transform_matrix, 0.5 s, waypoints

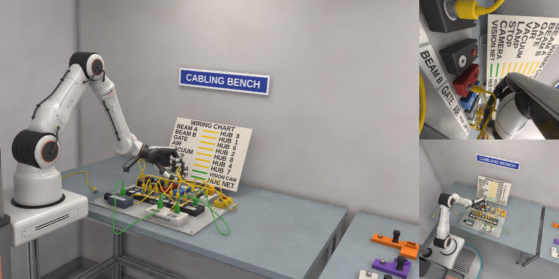R 650 -189 87, -7 -86 -50, 100 -8 0, 0, tips 27 50 154, 26 80 157, 9 64 89, -15 62 79, -32 59 72. Base. Camera -796 -1127 671, 85 48 -22, 50 -87 6
matrix: 0.040 0.996 -0.075 0.650 0.497 -0.085 -0.863 -0.189 -0.867 -0.003 -0.499 0.087; gripper: 0.000; thumb: 0.027 0.050 0.154; index: 0.026 0.080 0.157; middle: 0.009 0.064 0.089; ring: -0.015 0.062 0.079; little: -0.032 0.059 0.072
base: 0.000 0.000 0.000

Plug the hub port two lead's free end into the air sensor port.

matrix: 0.021 0.996 -0.086 0.651 0.483 -0.085 -0.872 -0.186 -0.876 -0.023 -0.483 0.072; thumb: 0.028 0.060 0.150; index: 0.027 0.070 0.152; ring: -0.014 0.062 0.078; little: -0.031 0.059 0.071
